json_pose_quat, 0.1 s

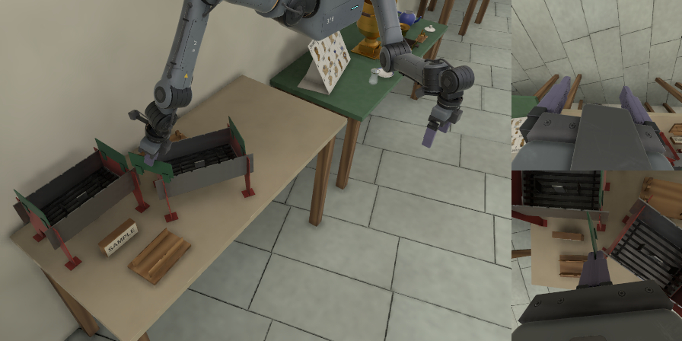R -34 -756 1058, -34 -15 -93, -39 92 0, 3. L 533 -46 1071, 0 0 -100, 0 -100 0, 94. Base. Camera 860 -1175 1937, -51 50 -71, 70 71 -1
{"right": {"position": [-0.034, -0.756, 1.058], "rotation": [0.184, 0.197, -0.962, 0.039], "gripper": 0.003}, "left": {"position": [0.533, -0.046, 1.071], "rotation": [0.000, 1.000, 0.000, 0.000], "gripper": 0.094}, "base": [0.000, 0.000, 0.000]}

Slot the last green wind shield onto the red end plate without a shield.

{"right": {"position": [-0.051, -0.745, 1.063], "rotation": [0.189, 0.121, -0.974, 0.021], "gripper": 0.000}}
